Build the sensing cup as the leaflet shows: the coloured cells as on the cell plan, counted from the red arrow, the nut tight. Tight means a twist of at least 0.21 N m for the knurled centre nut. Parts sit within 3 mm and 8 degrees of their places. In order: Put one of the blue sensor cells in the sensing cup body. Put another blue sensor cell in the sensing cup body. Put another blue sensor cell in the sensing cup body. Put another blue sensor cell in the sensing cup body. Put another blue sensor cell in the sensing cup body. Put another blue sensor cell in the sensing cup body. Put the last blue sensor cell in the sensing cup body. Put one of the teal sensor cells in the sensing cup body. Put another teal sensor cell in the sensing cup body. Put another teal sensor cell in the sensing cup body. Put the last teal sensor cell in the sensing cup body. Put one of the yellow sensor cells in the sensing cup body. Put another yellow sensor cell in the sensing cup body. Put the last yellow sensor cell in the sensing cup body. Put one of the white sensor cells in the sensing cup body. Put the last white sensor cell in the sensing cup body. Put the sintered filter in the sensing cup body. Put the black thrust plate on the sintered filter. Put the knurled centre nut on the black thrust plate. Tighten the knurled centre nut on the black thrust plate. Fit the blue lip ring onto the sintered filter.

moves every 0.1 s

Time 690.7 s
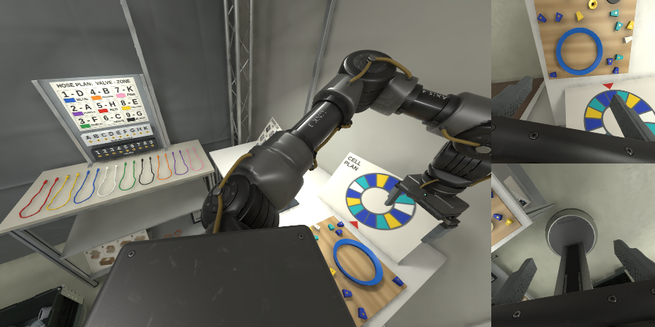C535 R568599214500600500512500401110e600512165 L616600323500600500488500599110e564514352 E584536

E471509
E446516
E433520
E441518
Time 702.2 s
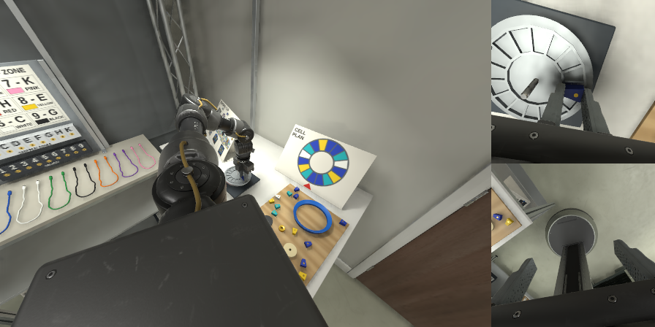C541 R569597235500600500540500408110e614509197 L497663409500600500570500428024e456556383 E567541

hold
hold
L500500500500500500510
L500500500500500500506
hold
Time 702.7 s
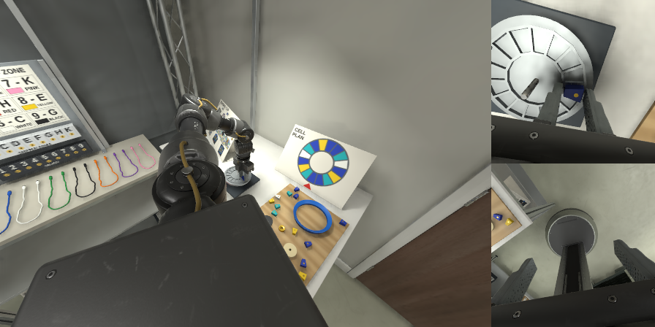C541 R569597235500600500540500408110e614509197 L497663409500600500570500428030e456556383 E567541

hold
L500497499
L500489498
L502485489
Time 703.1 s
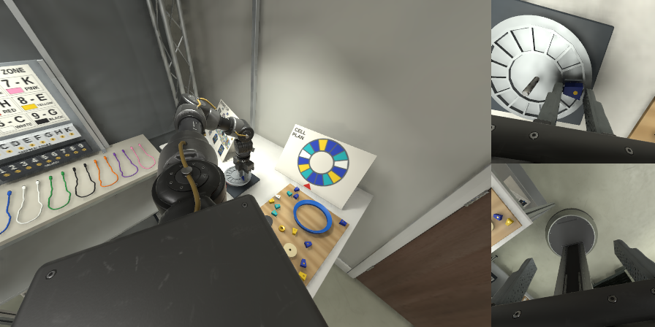C541 R569597235500600500540500408110e614509197 L497662409500600500570500428030e455556382 E567541

L506488470500497500500
L510496451499495501500
L512501440499494501500
L513504437500494500500
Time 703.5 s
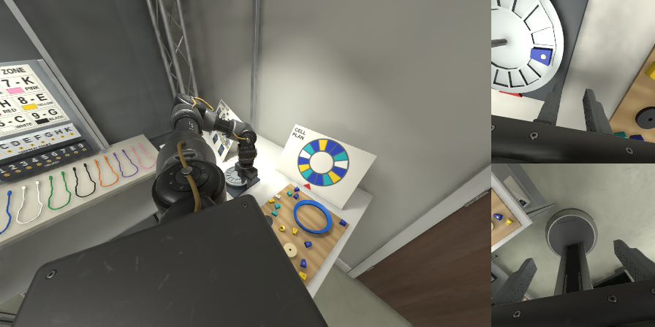C541 R569597235500600500540500408110e614509197 L501659390500600500574500433030e452556382 E567541

L513506436500494500500
L513506435499494500500
L513506436499494500500
L513506435499494500500e537505508
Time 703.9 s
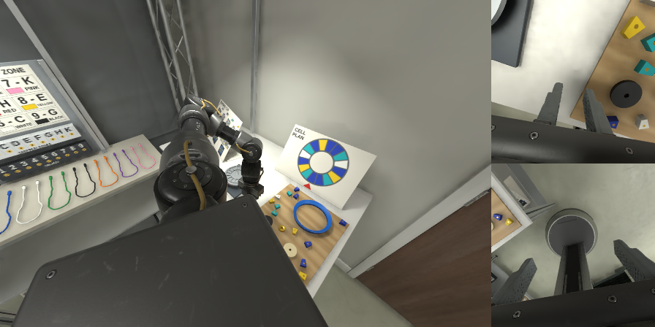C541 R569597235500600500540500408110e614509197 L506661366500600500579500439030e458557383 E567541

L513506435500494500500
L513505438500494499500
L511506444499494500500
L508508456499495500500
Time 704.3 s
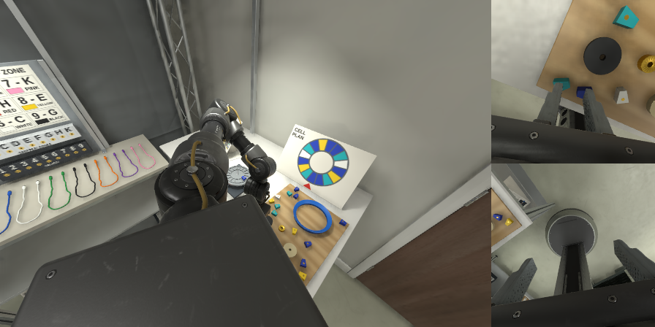C541 R569597235500600500540500408110e614509197 L511664343500600500584500446030e477561386 E567541

L505511473
L502512488
L501508497
hold
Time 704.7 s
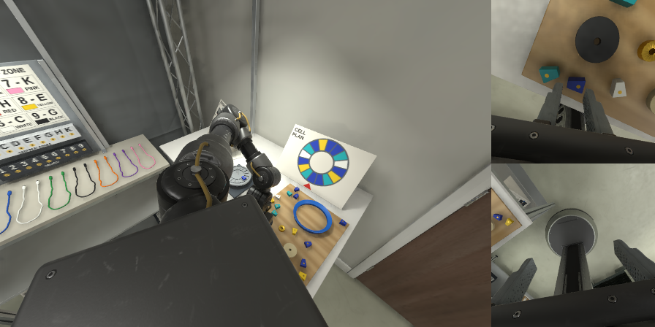C541 R569597235500600500540500408110e614509197 L512668338500600500585500447030e486566385 E567541

L500500500
hold
hold
L502503499500499500500
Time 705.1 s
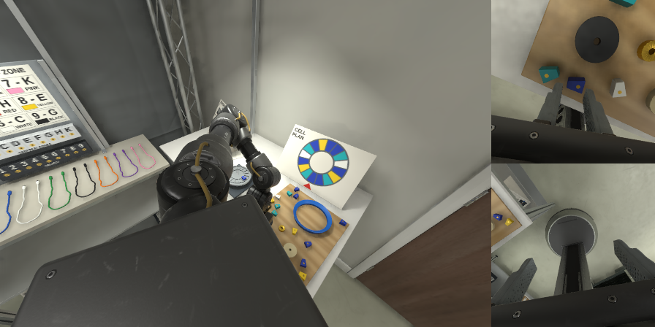C541 R569597235500600500540500408110e614509197 L512667338500600500585500447030e486566385 E567541

L504508499
L504511499
L503512500
L501509500
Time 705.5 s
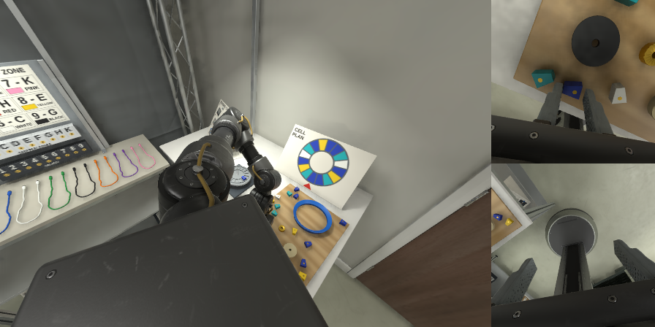C541 R569597235500600500540500408110e614509197 L514672338500600500585500447030e488568384 E567541

L500506500500500500487
L500503500
hold
hold
L500500500
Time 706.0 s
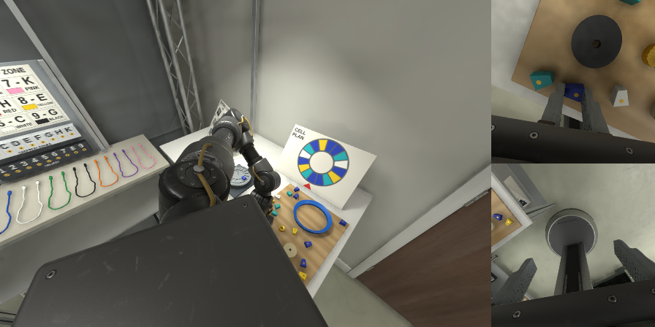C541 R569597235500600500540500408110e614509197 L514673338500600500585500447024e488569384 E567541

L500493500500500500493
L500482501e500487502
L498473513501495499500
L495469530501490498500
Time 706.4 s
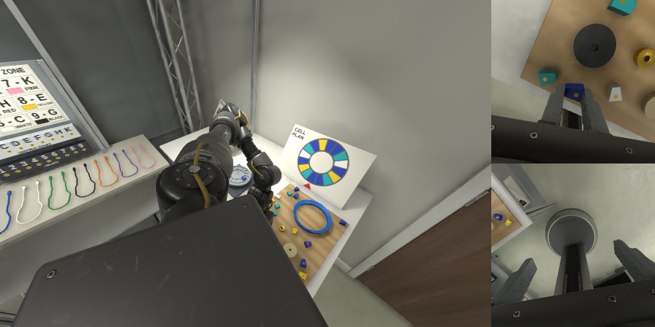C541 R569597235500600500540500408110e614509197 L513665341501600500587499451024e486565385 E567541

L493476548501485497500
L491485560501482496500
L490492568501479496500
L490494569501479495500
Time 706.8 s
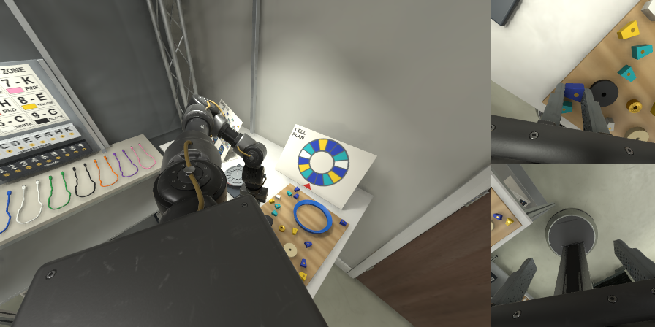C541 R569597235500600500540500408110e614509197 L510660364506600502596495473024e462557384 E567541

L491493569500479495500
L492493568500479495500
L491493568500478495500
L491493568500478494500
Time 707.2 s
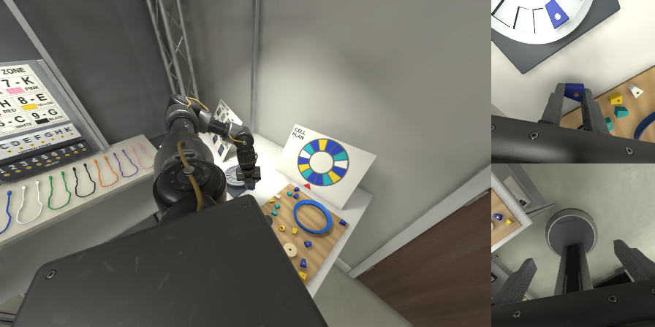C541 R569597235500600500540500408110e614509197 L506657390512599504599488502024e448555380 E567541

L491493568500479494500
L491494568500479494500
L492495562500481495500
L493496556499483496500
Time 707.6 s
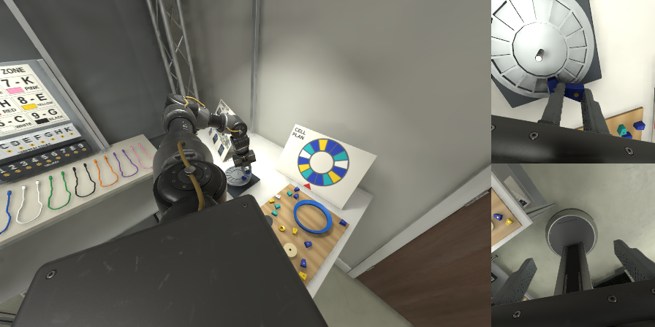C541 R569597235500600500540500408110e614509197 L502655415518598506594481528024e446555380 E567541

L496501539499488497500
L497508522500493498500
L499510507
hold
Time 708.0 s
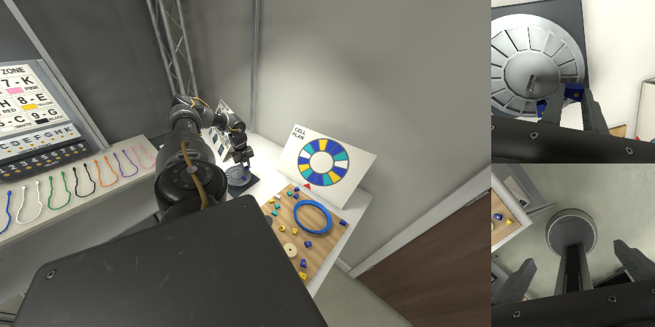C541 R569597235500600500540500408110e614509197 L501657424520598508591479536024e450556381 E567541

L500501499
hold
hold
L501505500
